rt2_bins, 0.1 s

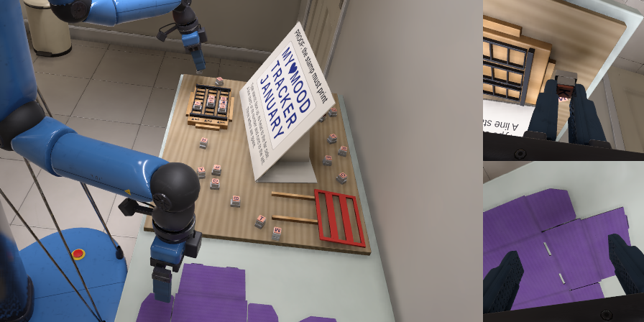R 300 -420 127, 0 0 -100, 50 87 0, 94. L 540 352 94, 33 -8 -94, 23 97 0, 17. Base. Camera 198 -880 839, 30 68 -67, 95 -30 12

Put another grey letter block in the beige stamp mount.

0 128 128 128 128 128 128 0 129 120 130 128 127 158 255 128 128 128
